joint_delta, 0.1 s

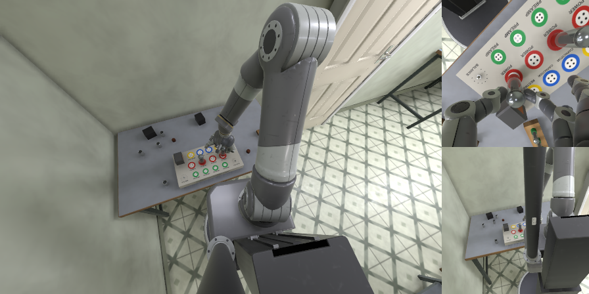R joints 12 29 23 137 -38 19 -20, 419 68 943, 3 4 -100, 57 82 5, 25, tips 0 -25 175, 30 97 175, 0 23 177, -30 97 175. Torso joints 876. Camera 5 147 1727, 48 -8 -87, -16 -99 0

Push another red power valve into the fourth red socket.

R489507488499495490510485t500530486i500498501m500455475r500499501
